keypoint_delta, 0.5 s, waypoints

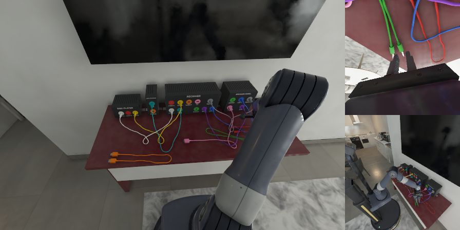R 481 623 444, 36 93 -10, 26 0 97, 21. Base. Head -6 46. Camera 676, 0 72 70, 100 0 0

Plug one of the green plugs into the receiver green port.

R499540500499499498499499498 B500500500
